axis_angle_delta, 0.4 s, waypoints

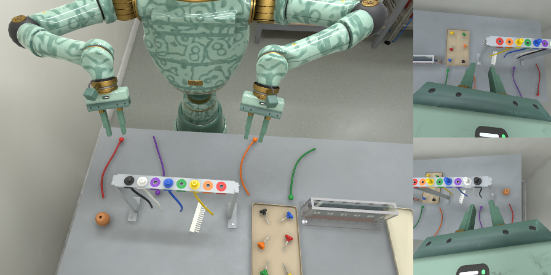R 481 -199 426, 58 12 -81, 22 -98 1, 30. L 478 202 425, 56 -13 -82, -22 -98 0, 30. Base. Camera 894 91 1109, -51 -3 -86, -5 100 0

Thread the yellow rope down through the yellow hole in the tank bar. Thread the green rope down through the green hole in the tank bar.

right position: 0.0 -0.2 0.0; rotation: 1.00 0.05 0.02 0.1
left position: 0.0 -0.2 0.1; rotation: 0.93 -0.38 -0.01 0.1
base: 0.5 1.4 -1.2
